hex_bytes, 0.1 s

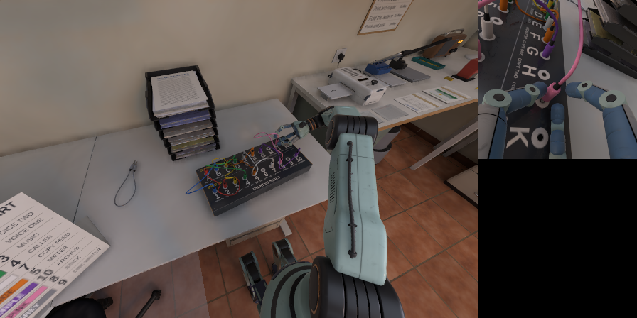R 197 570 572, -88 44 -18, -20 1 98, 25, tips 0 -23 147, 18 10 147, -16 10 146. Base. Camera 1394, 0 79 62, 100 0 0

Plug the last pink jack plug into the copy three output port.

7FE80080A7F674E7ECD0780080C7FA8008008007F2802800800800800
